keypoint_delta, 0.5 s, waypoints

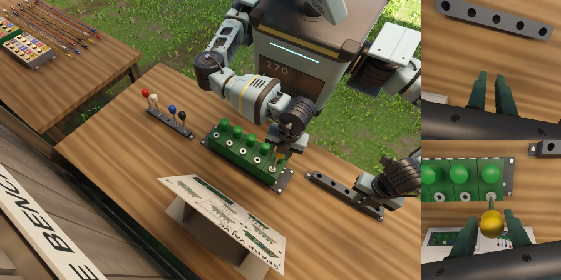R 206 672 354, 1 100 0, 91 -1 -41, 42. L 450 733 212, -1 100 0, 80 1 -60, 14. Base. Camera 904, -3 85 52, 100 3 0

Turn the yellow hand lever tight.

R500500500511501434491501567 L500501500 B500500500
